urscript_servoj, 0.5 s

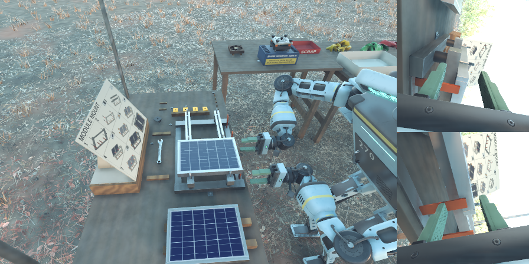R joints 109 46 -120 122 -29 -84 26, 572 -214 893, 100 -1 -3, 3 1 100, 53. L joints 84 10 -91 100 -34 -90 2, 570 -28 891, 100 -1 -2, 2 1 100, 53. Torso joints 379. Base. Camera 841 471 1643, -5 -73 -69, -100 8 0
servoj([1.9036, 0.8076, -2.1025, 2.1229, -0.5089, -1.4727, 0.4594]) # right
rq_move(133) # right
servoj([1.4658, 0.1787, -1.5917, 1.7474, -0.5967, -1.5724, 0.0306]) # left
rq_move(132) # left
set_torso([0.379])
set_base([0.000, 0.000, 0.0000])

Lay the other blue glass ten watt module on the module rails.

servoj([1.8625, 0.4518, -1.9710, 1.9896, -0.2308, -1.5994, 0.3553]) # right
rq_move(132) # right
servoj([1.4858, 0.5539, -1.5495, 2.0050, -0.4441, -1.4451, 0.0409]) # left
set_torso([0.378])
